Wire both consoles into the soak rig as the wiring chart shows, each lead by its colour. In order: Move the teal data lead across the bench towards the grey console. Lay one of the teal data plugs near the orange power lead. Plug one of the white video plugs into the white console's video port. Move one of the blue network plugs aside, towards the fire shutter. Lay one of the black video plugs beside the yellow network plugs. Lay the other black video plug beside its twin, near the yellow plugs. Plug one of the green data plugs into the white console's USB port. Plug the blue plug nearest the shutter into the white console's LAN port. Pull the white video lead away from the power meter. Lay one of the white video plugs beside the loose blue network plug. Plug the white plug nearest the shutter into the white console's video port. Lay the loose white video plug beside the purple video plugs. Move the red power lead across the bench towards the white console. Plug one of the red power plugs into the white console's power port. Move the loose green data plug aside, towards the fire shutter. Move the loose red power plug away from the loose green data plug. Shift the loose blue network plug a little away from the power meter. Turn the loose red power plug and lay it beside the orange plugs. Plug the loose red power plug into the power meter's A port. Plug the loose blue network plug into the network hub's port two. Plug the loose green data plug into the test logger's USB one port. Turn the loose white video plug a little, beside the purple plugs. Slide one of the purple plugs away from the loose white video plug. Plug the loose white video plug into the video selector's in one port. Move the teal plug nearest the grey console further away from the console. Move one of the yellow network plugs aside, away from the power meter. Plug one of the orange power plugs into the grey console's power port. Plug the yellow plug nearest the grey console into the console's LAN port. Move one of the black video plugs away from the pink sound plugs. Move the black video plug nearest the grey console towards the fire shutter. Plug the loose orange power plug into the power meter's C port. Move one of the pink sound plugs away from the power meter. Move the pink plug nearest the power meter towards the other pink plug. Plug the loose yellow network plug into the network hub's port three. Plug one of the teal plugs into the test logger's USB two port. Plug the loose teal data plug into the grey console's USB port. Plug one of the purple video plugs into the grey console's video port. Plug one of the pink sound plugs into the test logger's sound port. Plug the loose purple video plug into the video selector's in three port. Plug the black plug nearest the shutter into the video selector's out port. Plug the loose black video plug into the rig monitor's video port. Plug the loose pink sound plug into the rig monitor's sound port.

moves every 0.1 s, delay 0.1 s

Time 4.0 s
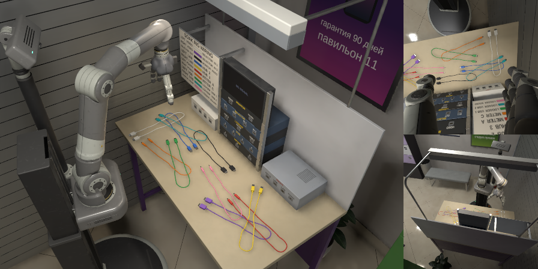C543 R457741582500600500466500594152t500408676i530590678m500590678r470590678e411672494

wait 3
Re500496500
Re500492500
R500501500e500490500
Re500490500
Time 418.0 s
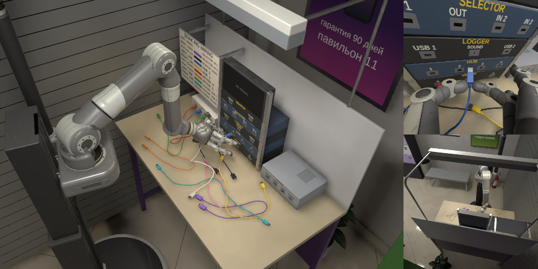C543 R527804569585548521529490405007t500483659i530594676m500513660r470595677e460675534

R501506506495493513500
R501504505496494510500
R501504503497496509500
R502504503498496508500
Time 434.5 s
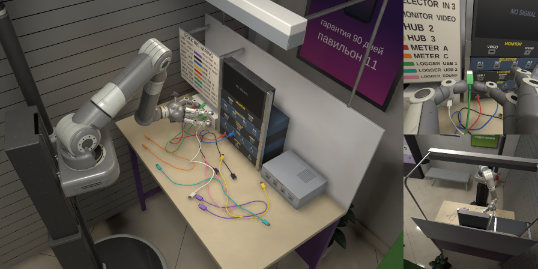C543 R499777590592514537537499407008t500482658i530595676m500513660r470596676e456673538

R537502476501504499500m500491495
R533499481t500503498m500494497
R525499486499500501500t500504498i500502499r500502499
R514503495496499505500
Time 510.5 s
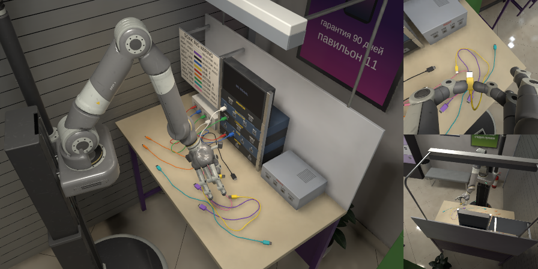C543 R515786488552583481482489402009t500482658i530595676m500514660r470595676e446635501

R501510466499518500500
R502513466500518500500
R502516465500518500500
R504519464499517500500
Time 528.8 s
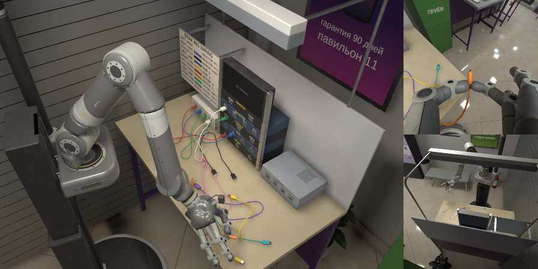C543 R521773415566570471472486405003t500485659i530593676m500511661r470594676e449634462

R524522533500494500500
R525524533500490500500
R526525533500487500500i500501500
R527526532500485500500t500506496m500491495
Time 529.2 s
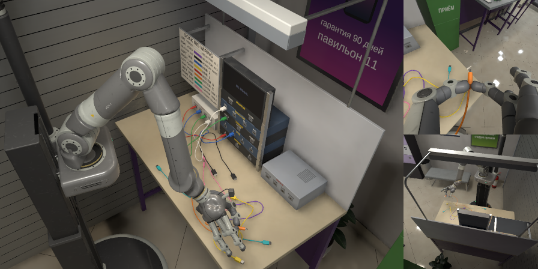C543 R531783429568570477481486403003t500485659i530594676m500511661r470594676e459642466

R527526531500484500500t500507496m500490495r500501500e521524495
R527525529501483500500t500508495m500489493e520525492
R526524528501482500500m500487493e518525489
R524523526500482500500t500509494m500486491
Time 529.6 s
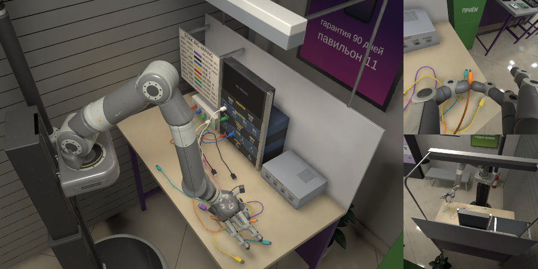C543 R543795444571570494505486401003t500485659i530595676m500511661r470595676e468652465

R524523527501482500500m500485491
R526524529501483500500
R528525529500484500500t500510494
R529525530500485500500e516532496
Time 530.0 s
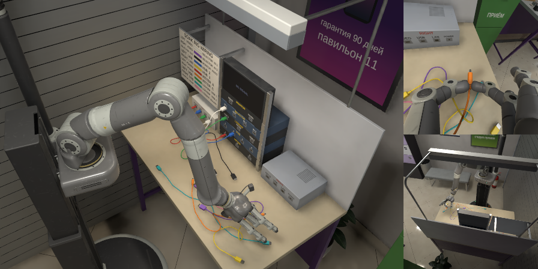C543 R555805457570570513531486406003t500485659i530595676m500511661r470595676e475664460

R531523530501486500500e515532499
R533521529500489500500
R534519527500493500500
R533516526
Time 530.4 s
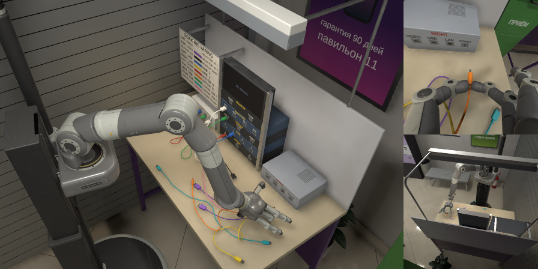C543 R569816470566570527550487414003t500485659i530595676m500511661r470595676e482678460

R530513522500499499500
R524509517
R516505511
R508501504
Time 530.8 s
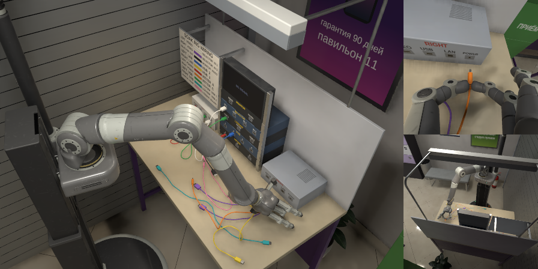C543 R582823481565570530553487416003t500485659i530595676m500511661r470595676e486689462

Rt500509494m500487492r500499500
Rt500506496i500499501m500491495
R500500499t500505497m500493496
hold
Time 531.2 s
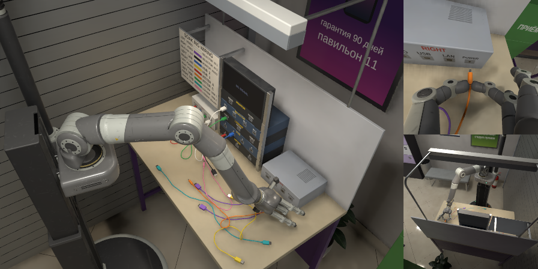C543 R584823482565570529552486416003t500485659i530595676m500511661r470594677e486691463

hold
hold
hold
hold
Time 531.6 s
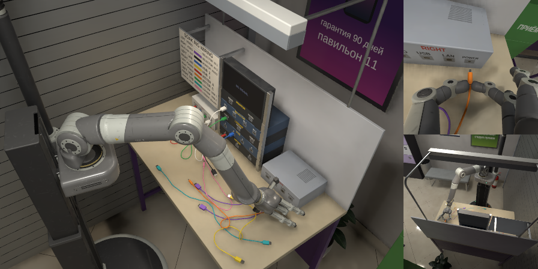C543 R584823482565570529552486416003t500485659i530594677m500511661r470594676e486691463

hold
hold
hold
hold
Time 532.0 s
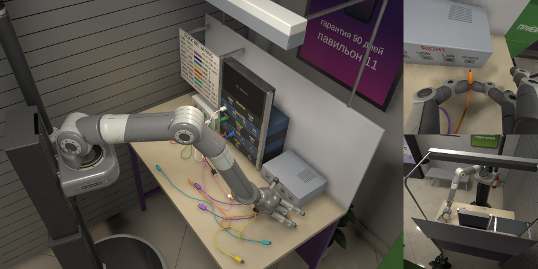C543 R584823482565570529552486416003t500485659i530594677m500511661r470594676e486691463

hold
hold
R502499502e501501504
R504499504e501502505
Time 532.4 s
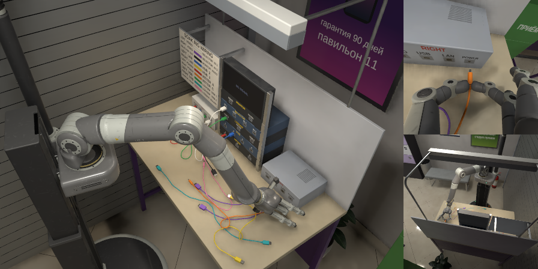C543 R584823482565570529552486416003t500485659i530594677m500511661r470594676e486691463

R505499505e502504503
R505500505e501503502
R503500503500500499500e500501502
Re500501501
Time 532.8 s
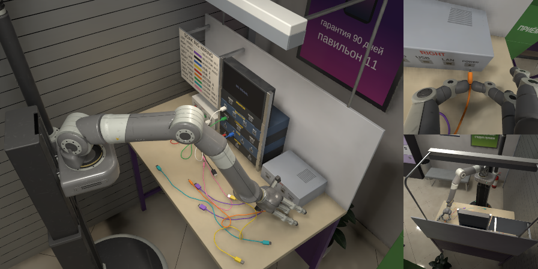C543 R586823483565570529552486416003t500485659i530594677m500511661r470594676e487692465

hold
R500499500
hold
hold
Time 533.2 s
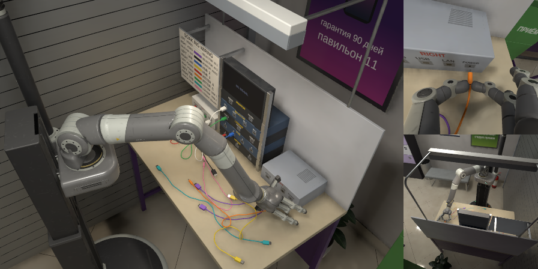C543 R586823484566569529552486416003t500485659i530594677m500511661r470594676e487692465

R501500501501500500500
R503501503
R504501503501501500500
R504500503
R503500503
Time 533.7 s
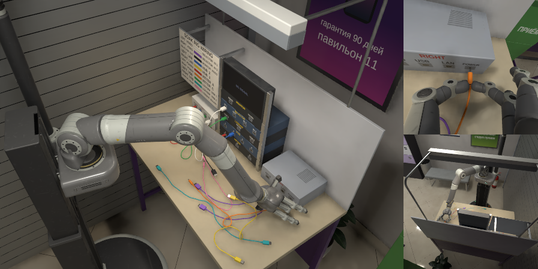C543 R587823485566569530551487415003t500485659i530594677m500511661r470594676e487693465

R503500503
hold
Rt500506496i500501499m500491495
Rt500507496m500490495r500501500
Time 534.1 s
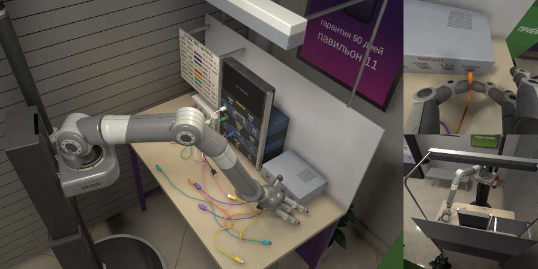C543 R588823485566569530551487415003t500485659i530594677m500511661r470594676e487694465

Rt500508495m500489493
R501500501501499499500t500509494m500487492
R501500501504499494500t500510494m500485491
R501501500507499489500t500509494m500487492r500499500
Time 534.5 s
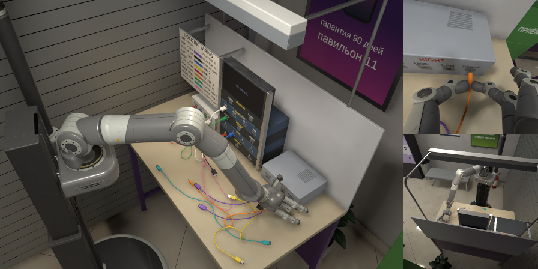C543 R588823485566568530552487415003t500485659i530595676m500511661r470595676e487694464

R501501500508499487500t500510494m500485492e501518487
R501501500509499486500m500484491
R501500500509498486500
R501501499508499487500
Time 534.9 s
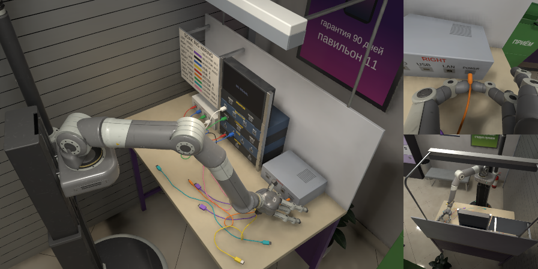C543 R588823486577551538551488415003t500485658i530595676m500511661r470594676e487701459

R502500500505499492500
R503500502
R503500503501500499500
R504501504
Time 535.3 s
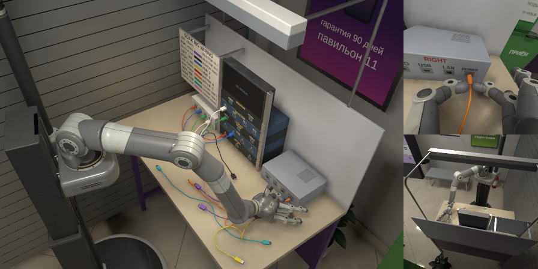C543 R589823485581539543551488415003t500485658i530595676m500511661r470594676e486708453

hold
hold
R502500502t500507496m500488493
R502500501t500503499m500496498
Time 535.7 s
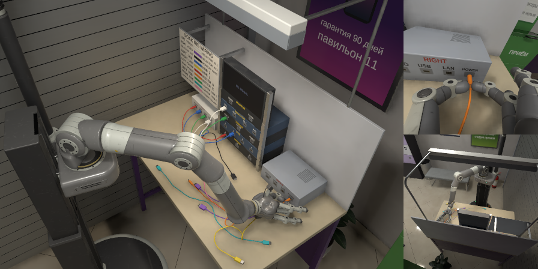C543 R589823486582538543550488414003t500485658i530595676m500511661r470594676e486709453

R501500500t500499500m500501500
R500501500t500498500m500502500
R500505499501497503500t500496500m500504500
R500508497502495504500t500495500m500505500
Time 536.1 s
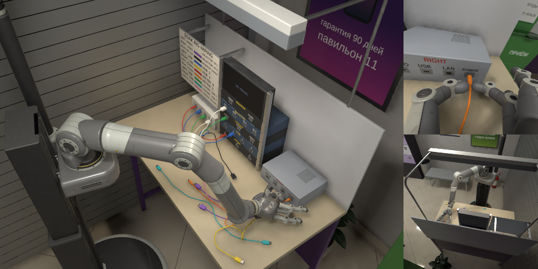C543 R589823486581538544551489415005t500484658i530595676m500512661r470594676e486709452

R500506496501497503500i500514493m500505500r500514493
Ri500517491m500503499r500520489
Ri500517490m500501499r500522486
Rt500501499i500516489r500516489
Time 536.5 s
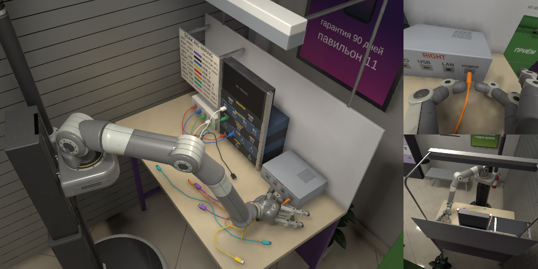C543 R589825485578541547555492417014t500480658i530608669m500517661r470609669e486711452

Rt500506500i500514489m500495500r500512490
R499501500r500507494
R498502501499500500500m500495500
R499502501t500504500m500494500
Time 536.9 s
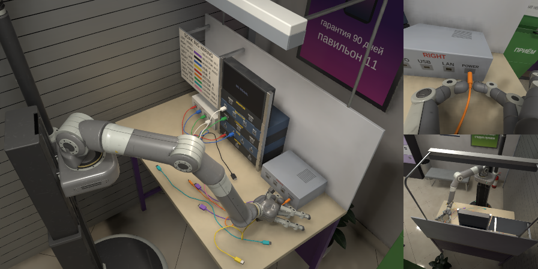C543 R589825485578541547555492417006t500484658i530623658m500513660r470624658e486711452

Rt500499499m500499499
R501500501t500502498i500498502m500495497r500498502
R501499501t500506496i500494505m500489494r500493506
R501498500t500509495i500493506m500486492
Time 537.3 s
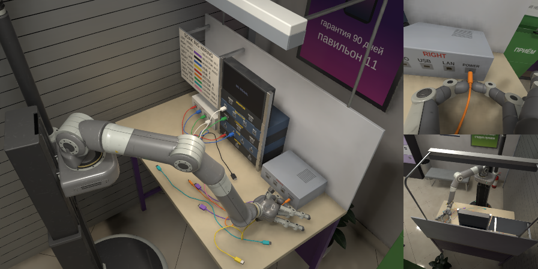C543 R589826485578541547555491417004t500485658i530623658m500512660r470624658e486711452

R501497500i500492506r500492506
R502497501i500492506r500492506
Ri500492506r500492506
R504499502i500492505r500492505
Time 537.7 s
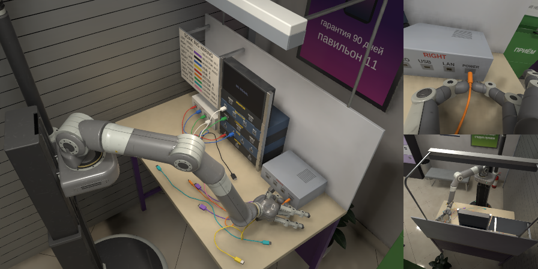C543 R589825485578541547555491417003t500485658i530614666m500511660r470614666e486710452

R505499503i500492505r500492505
R506499504i500492505r500492505
R507498505i500492505r500492505
R508498506i500492504r500492504
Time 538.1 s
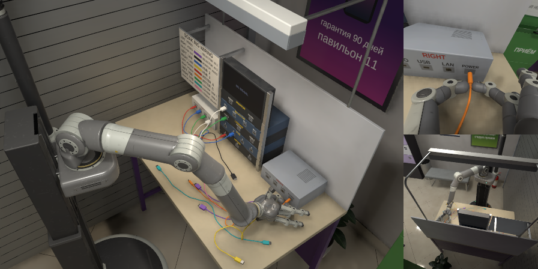C543 R589825485578541547555491417003t500485658i530604672m500512660r470604672e486711452

R509498506
R508499506500500499500i500496502
Ri500497501r500497501
hold
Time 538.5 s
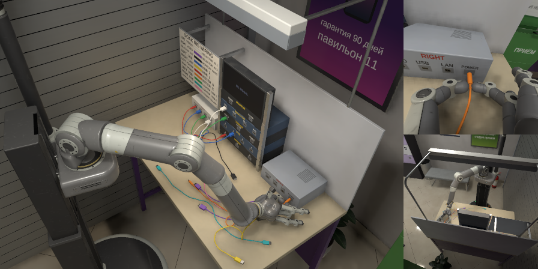C543 R590825485578541547554491417004t500484658i530597675m500511659r470597675e486711452

R507498506
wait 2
R505499505t500508496i500503499m500488495r500503499
R504499503t500504498i500513493m500495498r500514493
R502500501t500499500i500521488m500503501r500517491
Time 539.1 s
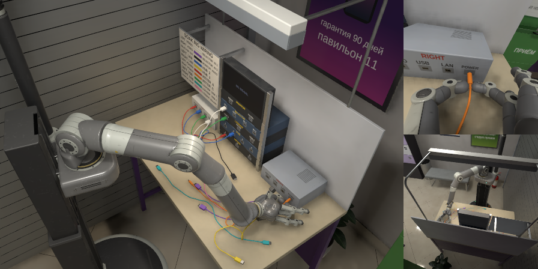C543 R590825485578541547554491417004t500484658i530597675m500511659r470597675e486711452

R500500500t500497500i500522486m500506501r500520487
R500500498t500496500i500518487r500515489
R499500497m500504501r500512490
hold
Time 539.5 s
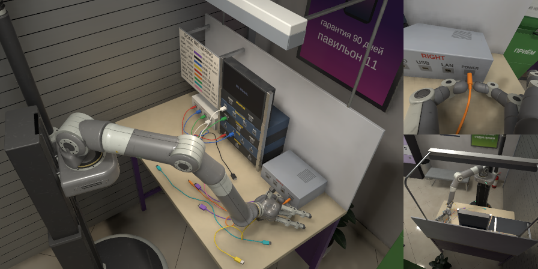C543 R590825485578541547555491417012t500481658i530622660m500516660r470619662e486711452

R500500498t500500501
R500500500t500501500m500499500
hold
Rt500505500m500496500r500501500
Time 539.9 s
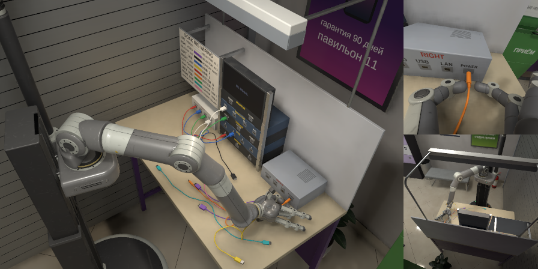C543 R590825485578541547555491417013t500481658i530624657m500517660r470624657e486711452

Rt500505500m500495500
R499500500m500495500
Rt500498500m500495500
R500500500t500500499m500498499
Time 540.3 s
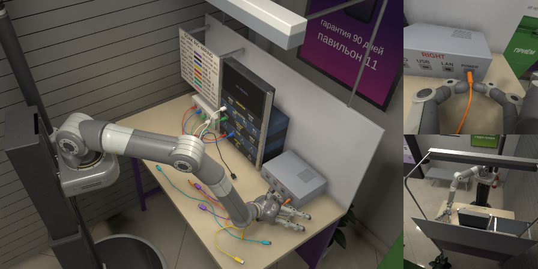C543 R589825485578541547555491417005t500484658i530624657m500513660r470625657e486711452

R500500501t500504497i500496503m500494496r500496503
Rt500508495i500493506m500490493r500493506
R500499501t500509496i500493506m500488493r500493506
R500498501t500509496i500492506r500492506
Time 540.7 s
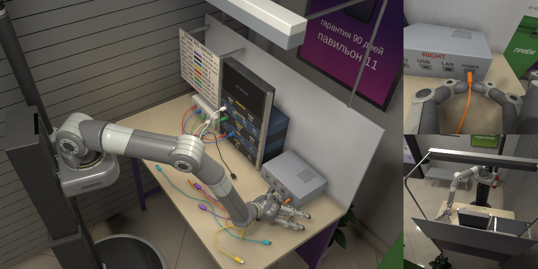C543 R589825485578541547555491417004t500484657i530620661m500511659r470620661e486711452

R501498502i500492506r500492506
Ri500492506m500487493r500492506
R503499503i500492505r500492505
R505499504i500492505r500492505
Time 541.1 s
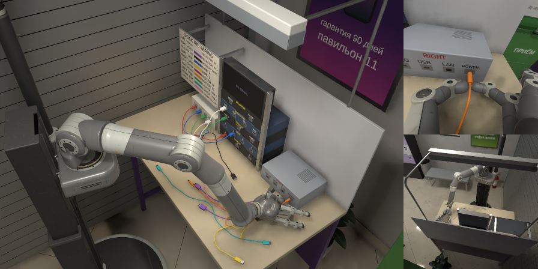C543 R589825485578541547554491417003t500484658i530611668m500511660r470611668e486711452

R506499505i500494504r500492505
R507499506i500493504r500492504
R508499506i500496502
R508499507e502503507
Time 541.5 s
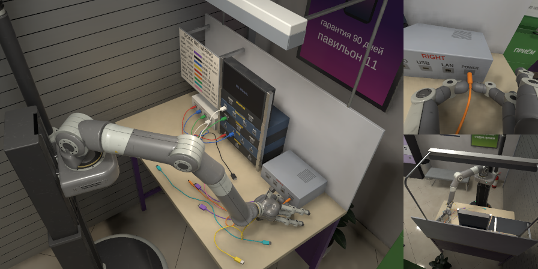C543 R590825485578541547554491417004t500484658i530602674m500511659r470600674e486711452

Ri500498501r500496502e502502508
R507499507
hold
hold
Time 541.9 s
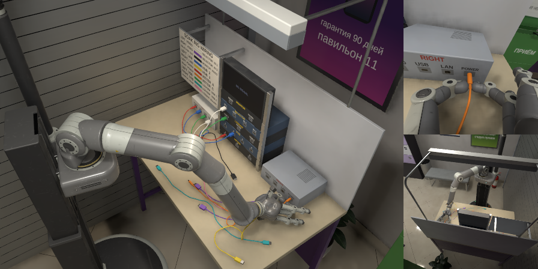C543 R591825486578541547554491417004t500484658i530599675m500511659r470596676e487712453

hold
R503499503t500508496i500502499m500489495r500502499
R502499502t500502498i500512493m500497498r500514492
R500500501t500496499i500516490m500506500r500522487
R498499499t500494500i500522484m500509501r500521486
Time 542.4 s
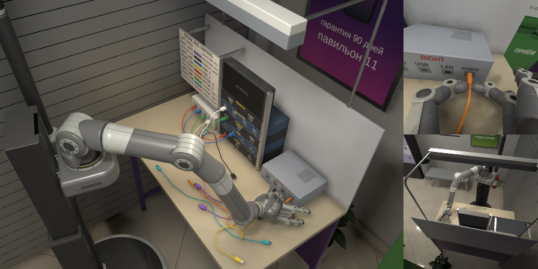C543 R591825486578541547554491417004t500484658i530602673m500511659r470599674e487711453

R496497498t500493501i500516487m500510502r500515488
R493493496t500496500m500506501r500510492
R487486493t500498500m500502500
R482480491500499500500
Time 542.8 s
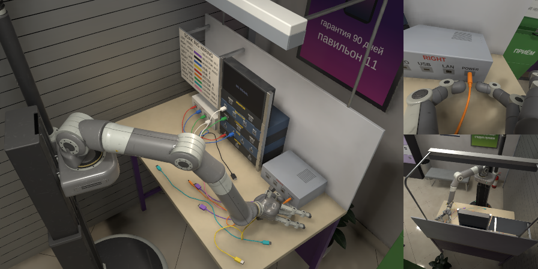C543 R589824485578541547554491417019t500478658i530623658m500520660r470622659e486709452

R477479490499493501500
R473483491498486503500
R473488491498482503500
R473492493497481503500
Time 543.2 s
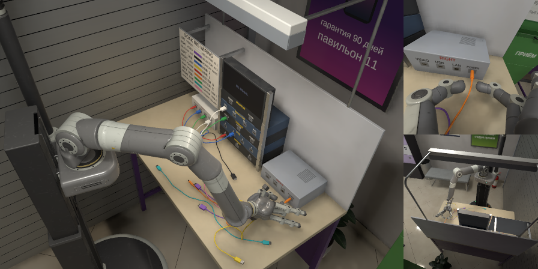C543 R579815481573543553562490422020t500477658i530624657m500521660r470625657e484697447

R472495495497481503500e498492499
R471498495497481503500
R471500496496480503500
R472500496496480503500
